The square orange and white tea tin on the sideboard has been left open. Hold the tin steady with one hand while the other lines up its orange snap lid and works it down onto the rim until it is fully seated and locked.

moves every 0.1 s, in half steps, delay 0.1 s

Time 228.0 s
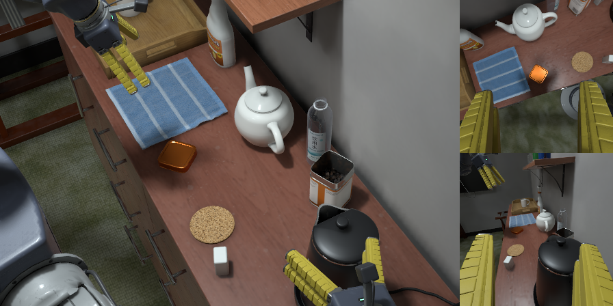C550 R525748406472516594595518525110e492788301 L438737513536592513524505403110e344704546

hold
Re507488482
Re515466453
Re522448438
Re525442435
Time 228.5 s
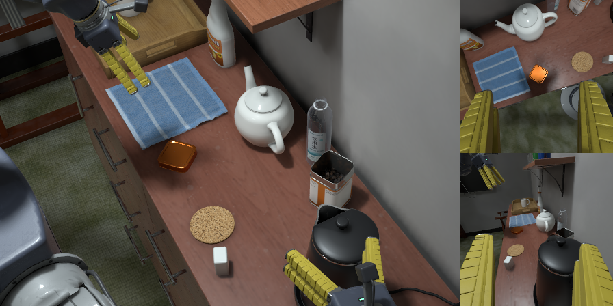C550 R525748406471517594595518525110e494782293 L438737513536592513524505403110e344704546

Re527438439
Re527434442
Re527432448
Re527430453
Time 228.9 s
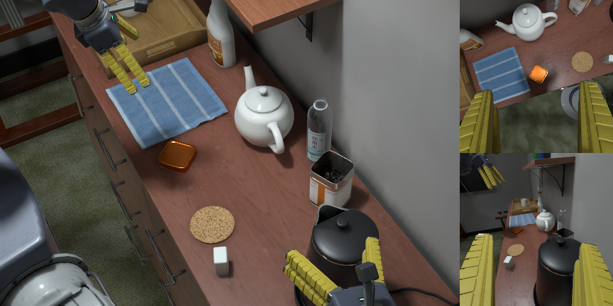C550 R525748406471517594595519525110e500768281 L438737513536592513524505403110e344704546

Re528430457
Re528428463
Re528428469
Re528430474
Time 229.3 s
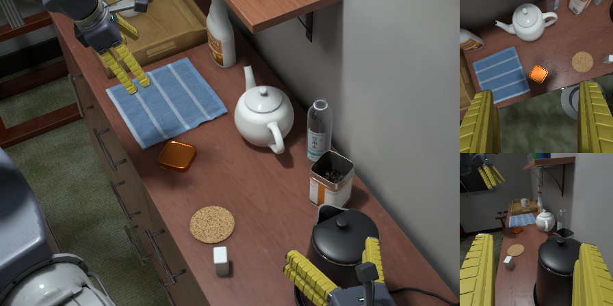C550 R525748406472517594595518525110e506753273 L438737513536592513524505403110e344704546

Re525432480
Re524436484
Re523438489
Re523442491
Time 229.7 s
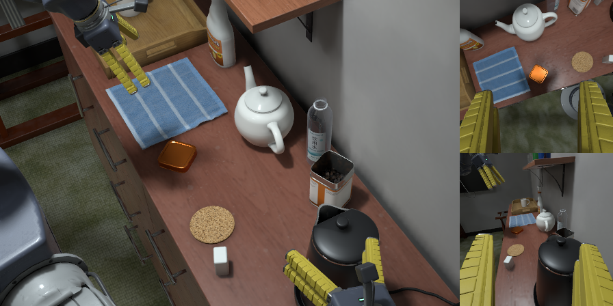C550 R525748406472516594595518525110e512739270 L438737513536592514524505403110e344704546

Re521446496
Re518450499
Re517456500
R497500503500500500480e514466503 L500502500
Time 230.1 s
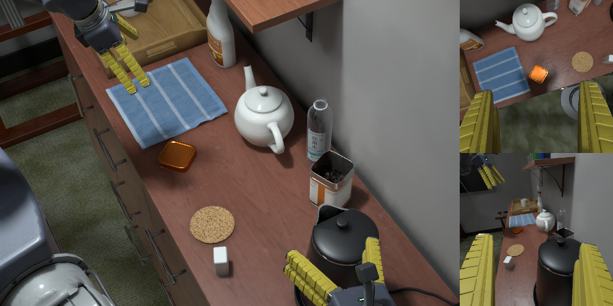C550 R525748406472516594595518525110e516728269 L438737513536592514524505403110e344704546

R483498517504500499500e510494507 L501512501500504497500
R466496534508502497500 L503526503500508494500
R446496554511504497500 L506540506499512493500
R435496568513506496500 L507550507499516490500
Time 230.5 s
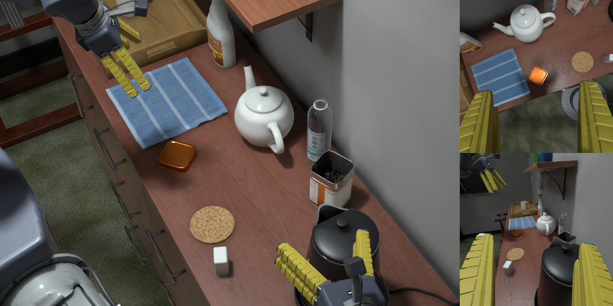C550 R517748415474511596596515524095e518732272 L439743513540591510518503402110e340707545

R428498578517506494500 L509562508497518489500
R427498582520508494500 L507570510497520486500
R431504586520510494500 L509574508497522486500
R435508588520510494500 L509574508497522486500
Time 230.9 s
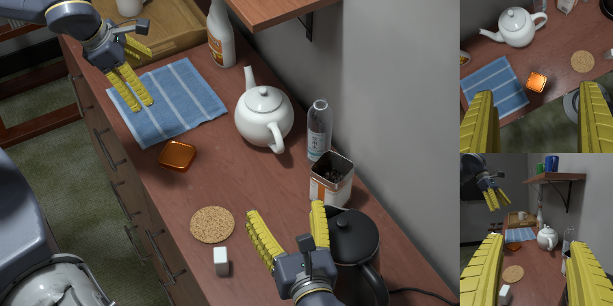C550 R504748431479500598597508521090e524744287 L440756515548587503505501400110e331714542

R445520592521512493500e522574606 L510574510497522483500
R455530593521518493500e496600606 L510574510497522483500
R471540589518524493500e469614599 L509574508499520484500
R488552586517528494500e447618591 L510576510497520486500
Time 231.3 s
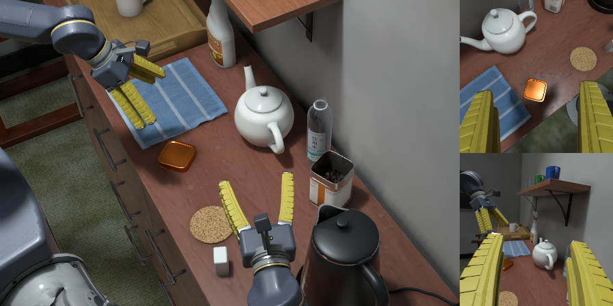C550 R494755453493484599600500507090e524764309 L443774517558581492487499401110e324719539

R507562578513532496500e434608578 L510576510497522486500
R526568568507536499500 L509574511497522486500
R540572556500540503500 L509572508497522486500
R548570545493540504500 L509568508497520486500
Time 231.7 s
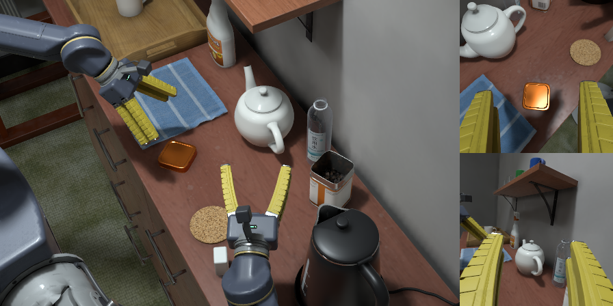C550 R498767465515480597599499485090e510784325 L444788519563575481473498404110e323725537

R551566534489538506500 L507560507499516487500
R551562525486536509500 L506548506499512490500
R551558520486536511500 L504534504499510493500
R550550515483534511500 L501522504500506494500
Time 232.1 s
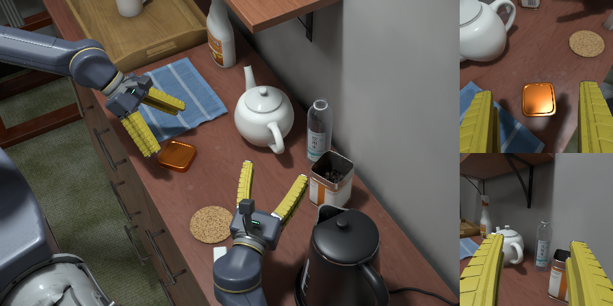C550 R510781472543491590590503457090e502792334 L446799520566570473462500407110e325730537

R542544511482534513500
R540538508482534513500 L500504500500502500500
R531534506480532514500
R527528504479530516500
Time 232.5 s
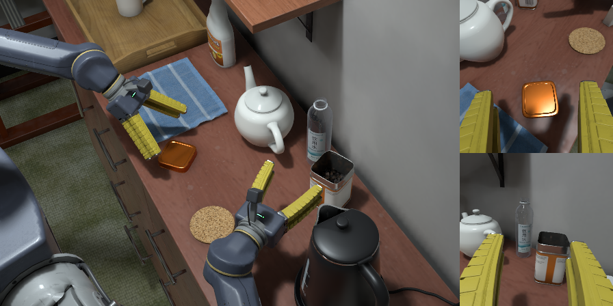C550 R516787474561504579579504439090e495797343 L446800520566569472461500408110e325731537

R523524503479530516500
R520520500480530514500
R514516500482526513500
R508510500484520510500
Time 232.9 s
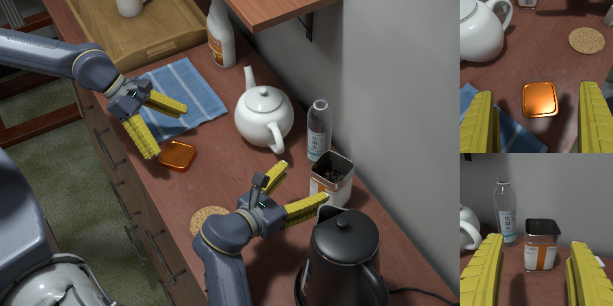C550 R521792474575523562564501423090e486801354 L446800520566569472461500408110e325731537

R506506500492512506500
hold
hold
hold
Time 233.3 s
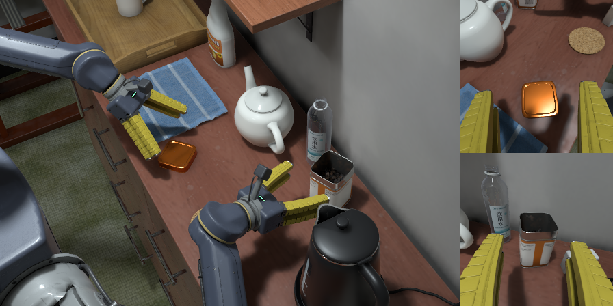C550 R521792474576526559561500421090e483802357 L446800520566569472461500408110e325731537

R513510510 L503514497500500500490
R526520520 L507528496
R535528527 L511536494e517516503
R535530527 L511536494
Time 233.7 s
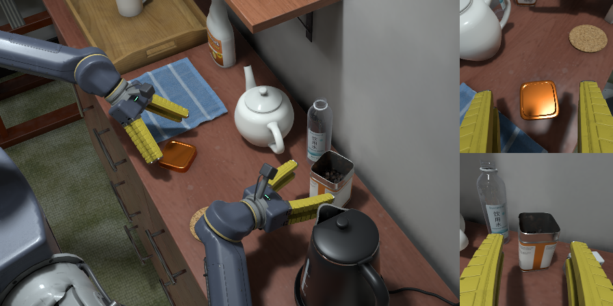C550 R527797478577526559561500421090e485801359 L448805519566569472461500408101e327733537

R535530527 L511536494
R535530527500500500500 L508538494
R530528524 L508534497
R526522520 L507528496
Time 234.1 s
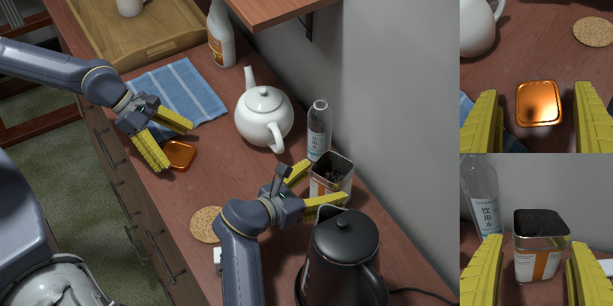C550 R534803484577526559561500420090e489799363 L450813518566569472461500408100e330738536

R514514511 L506518497
R506504503 L501506499
hold
R501500499500500500477 L500500500500500500474
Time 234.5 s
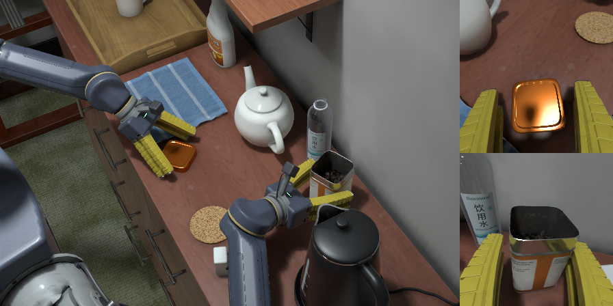C550 R535804485577526559561500421090e490798364 L450814518566569472461500408100e331739536

R500500500 L500500500
hold
hold
hold
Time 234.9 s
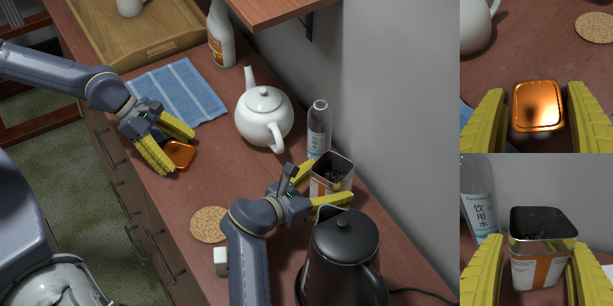C550 R535804485577526559561500421076e490798364 L450814518566569472461500408079e331739536

hold
hold
L500500500500500500494
R501500501500500500492
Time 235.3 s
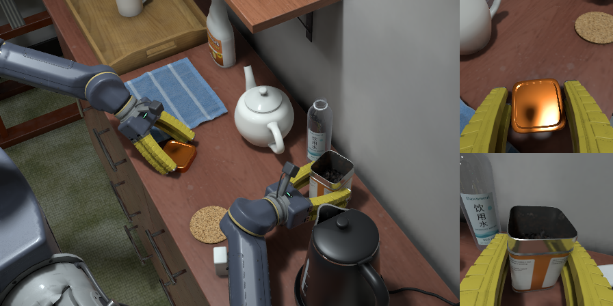C550 R535804485577526559561500421073e489798364 L450814518566569472461500408079e331739536

hold
hold
R500500500
hold
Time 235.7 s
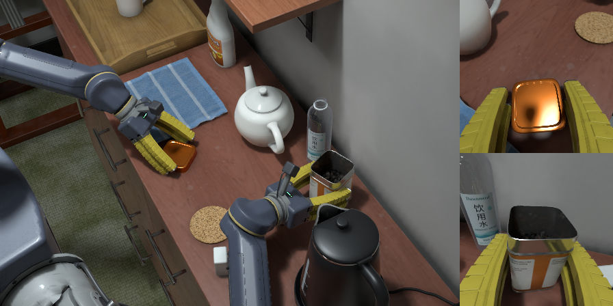C550 R535804485577526559561500421073e490798364 L450814518566569472461500408079e331739536

hold
hold
R497488500500498500500 L504480499
R490480499500494500500 L508458497
R477478497500486500500 L516432493
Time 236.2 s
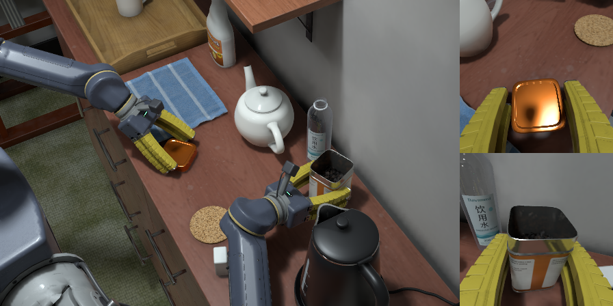C550 R534802485575526560562500422073e490798363 L451810518566569472461500408079e331738537

R463486494500480500500 L521416490497500500500
R455492494500476500500 L528404486
R452498494500474500500 L534404483496500499500
R455502494500472500500 L547418479
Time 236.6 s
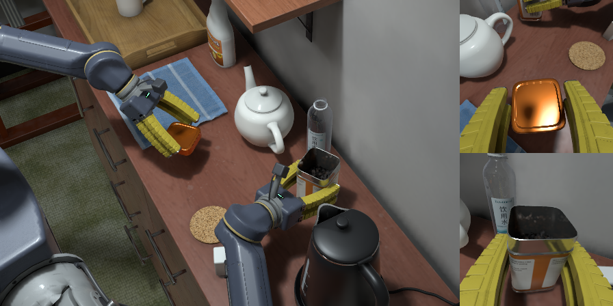C550 R524800483563526573576500435073e495796356 L458789514567568471462498408079e333732539

R458504494501474499500 L559434472497500497500
R465508496501480501500 L571458466e567508515
R476512499501486501500 L576476463499500499500
R490514499 L578492462499500499500
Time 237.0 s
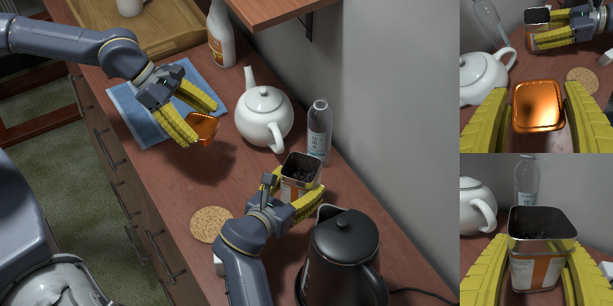C550 R518802483553526580583500445073e499794350 L470781508567568470461498408079e346733542

R497516500 L578500462497500497500
L578504462
R500502500 L579504463499500499500
L578504462
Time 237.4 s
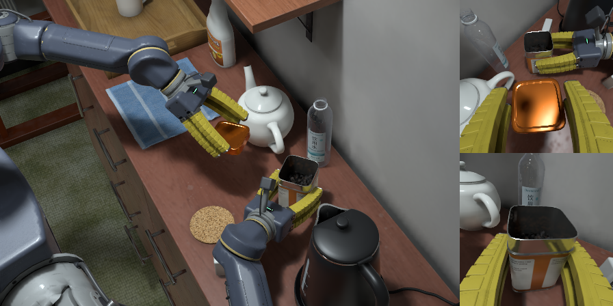C550 R517804483553526581584500445073e499795350 L487781500568566469461496408079e364740541

R500500500500498500500 L578504462499500499500
L576504463
L573504466499500499500
L558502473
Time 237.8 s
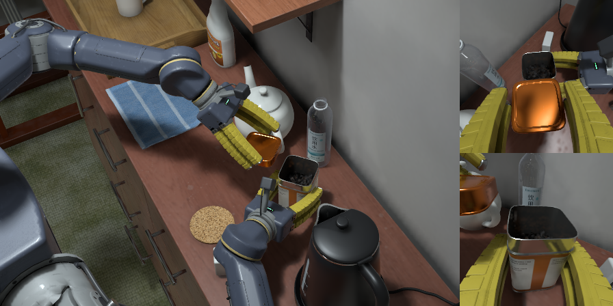C550 R517804483552526581584500446073e499794349 L504782492568566468461495408079e381745538

L538502482
L518500490
hold
hold
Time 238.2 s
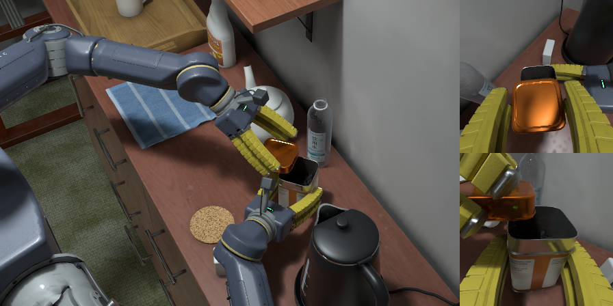C550 R517804483552526581584500446073e499794349 L509782489568566468461496408079e387746536

hold
L513504493
L527506487500498500500
L535510484e538502490
L535510484
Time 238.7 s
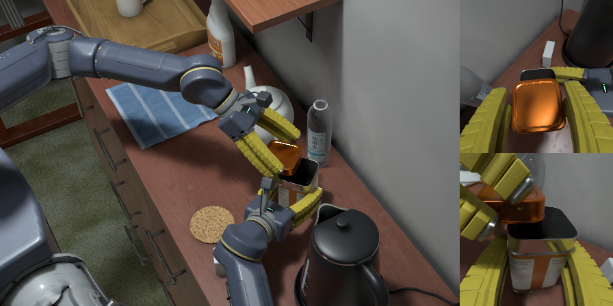C550 R517804483552526581584500446073e499794349 L512783487568566468461495408079e392747535

L531510486
L523510489
L514508494
L508504494
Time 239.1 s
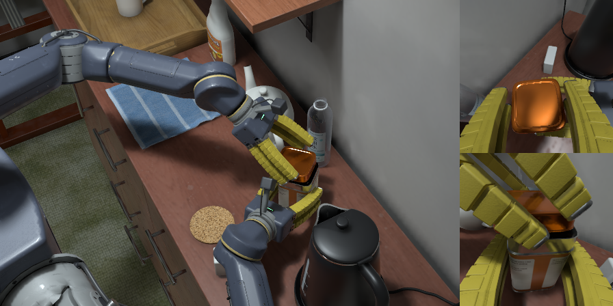C550 R517804483552526581584500446073e499794349 L518786484568566468462495408079e397748532

L506502491
L506500489
L504502490501500501500
L501504496503500503500
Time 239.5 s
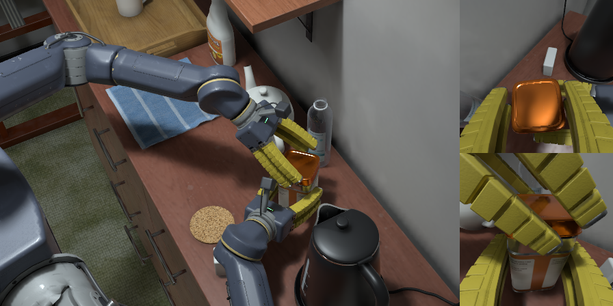C550 R518804483552526581584500446073e499794349 L520786483568566468461496408079e399748532

L500508497506500503500
L500512500508500503500
L500514500507500501500
L500516503504500501500
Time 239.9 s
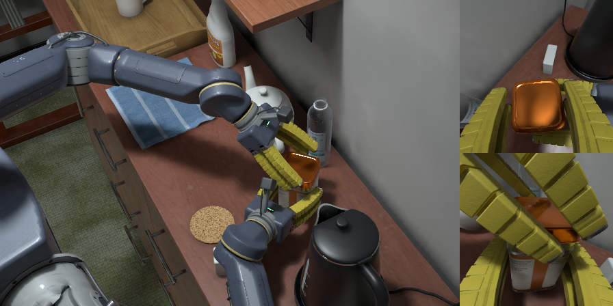C550 R517804483552526581584500446073e499794349 L520788482567569472461500408079e400748531

L499512501
hold
hold
hold
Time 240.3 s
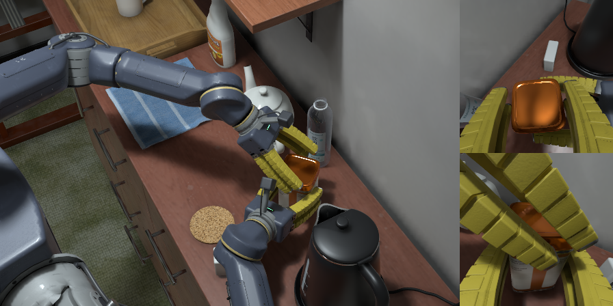C550 R517804483552526581584500446073e499794349 L519790482567569472461500408079e400748531

L500502500500500500510
hold
hold
hold
hold
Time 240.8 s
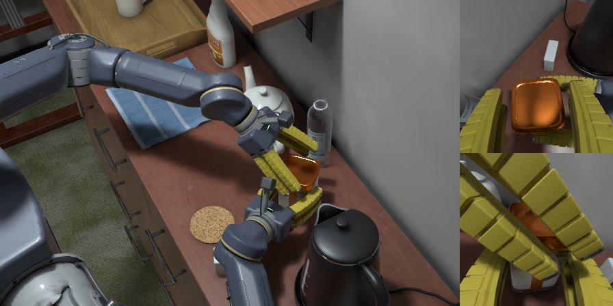C550 R517804483552526581584500446073e499794349 L519790482567569472461500408090e400749531

hold
L500492500
L500480500
L500472500
L500474500
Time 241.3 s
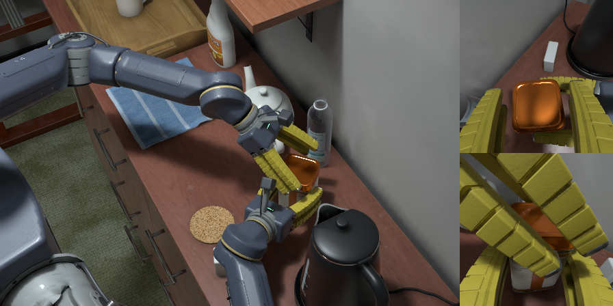C550 R517804483552526581584500446073e499794349 L519787483567569472461500408091e400747532

L500482500
hold
hold
L500500500500500500467
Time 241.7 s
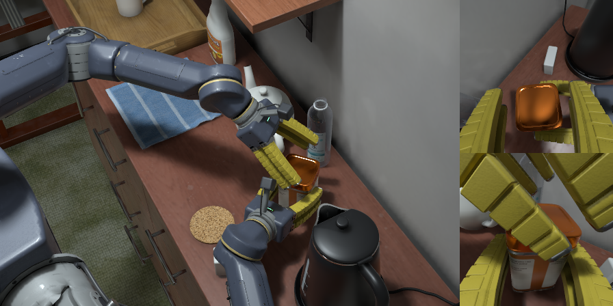C550 R517804483552526581584500446073e499794349 L519784482567569472461500408091e400746532

hold
hold
hold
hold
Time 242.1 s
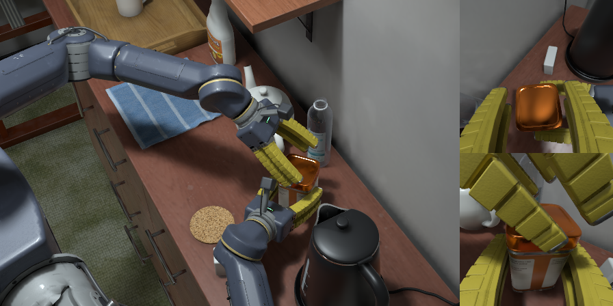C550 R517804483552526581584500446073e499794349 L519784482567569472461501408060e400746532

hold
L500502500
L500508500
L500514500
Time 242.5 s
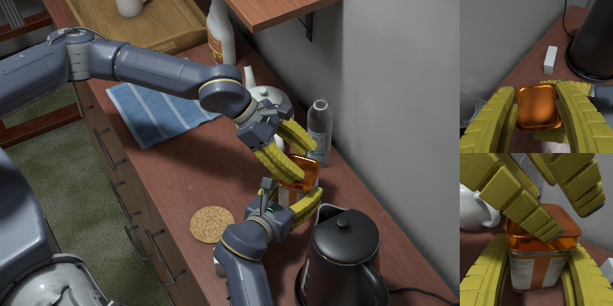C550 R517804483552526581584500446073e499794349 L519785482567569472461500408058e400746532

L500520500
L500524500
L500532500
L500538500
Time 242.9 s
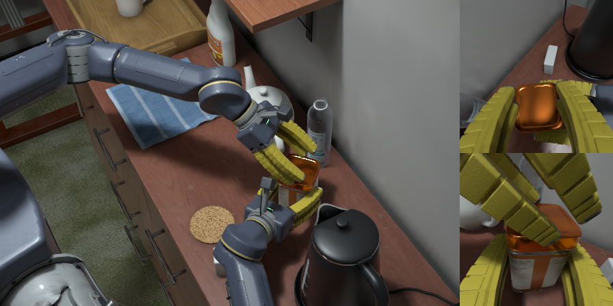C550 R517804483552526581584500446073e499794350 L520786482568568472461501408059e400747532

L500538500
hold
hold
L500522500
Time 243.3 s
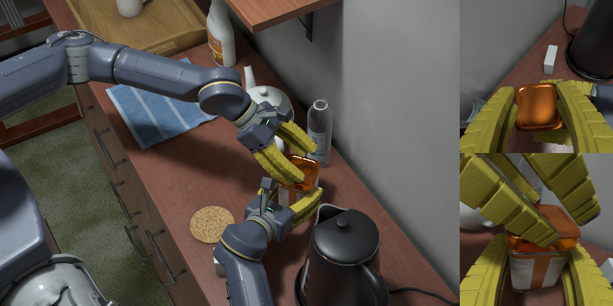C550 R517804483552526581584500446073e499794350 L519786482567568472461500408059e400747532

R500500500501500501536 L500504500501500504540
L496478501501500501540
L487452504500500500540
L466440514501500499540
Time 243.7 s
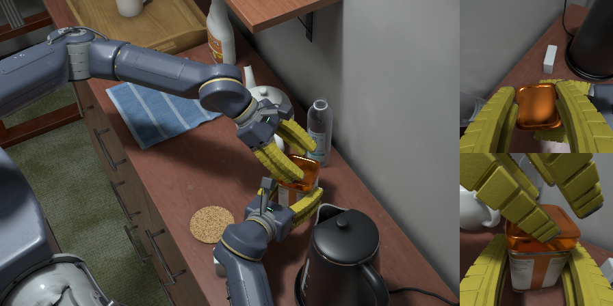C550 R517804483552526581584500446085e499794349 L518781483566570472461500408062e400744533

L448446521500500500540
L442456524500500500537
R499500499 L448464521
R493494487 L460474517
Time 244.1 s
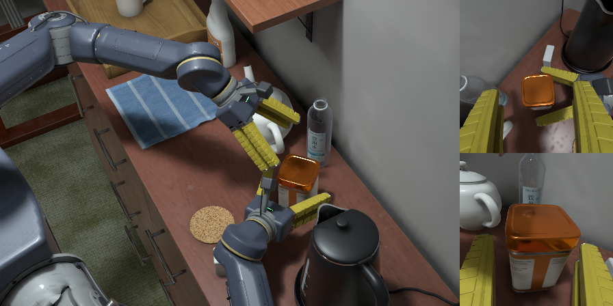C550 R517804482552526581584500446110e499794349 L506771488567570473462501408110e389738539

R484484476 L472484511
R476476462 L487492504
R470470451
R467468448 L500500500
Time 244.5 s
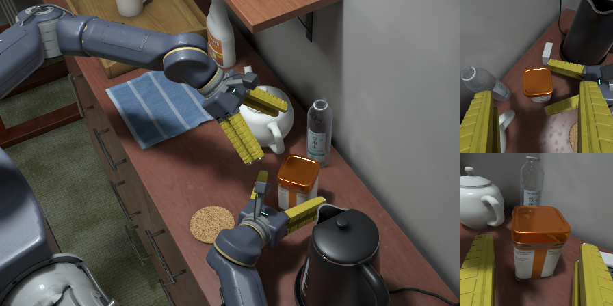C550 R512799475552526581584501446110e498795343 L503769489566570473461501408110e386736540

R472470452
R477478463
R483484475
R491492489
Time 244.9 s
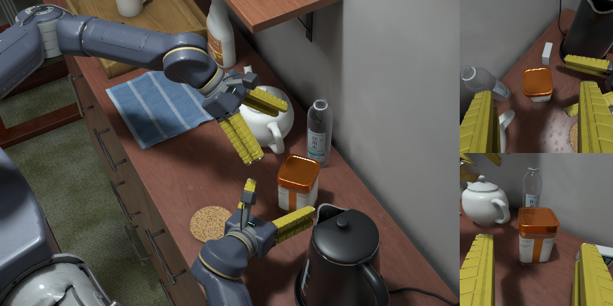C550 R507794467552526581584500446110e497796337 L503769489566570473461501408110e386736540

hold
hold
R500498500
hold
hold
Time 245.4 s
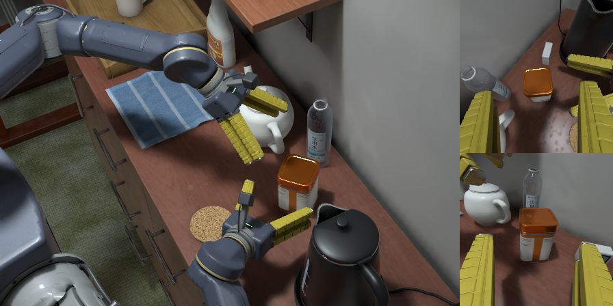C550 R507794466552526581584500446110e497796336 L503769489566570473461501408110e386736540

hold
hold
hold
hold
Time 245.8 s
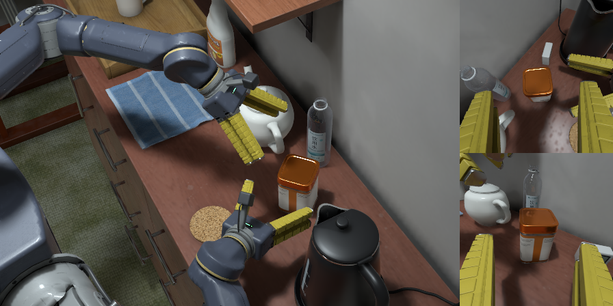C550 R507794466552526581584500446110e497796336 L503769489566570473461501408110e386736540

hold
hold
hold
hold
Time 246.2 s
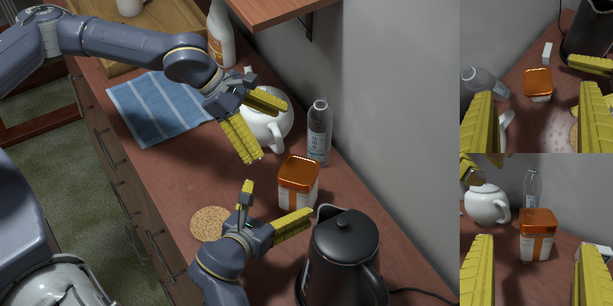C550 R507794466552526581584500446110e497796336 L503769489566570473461501408110e386736540

done
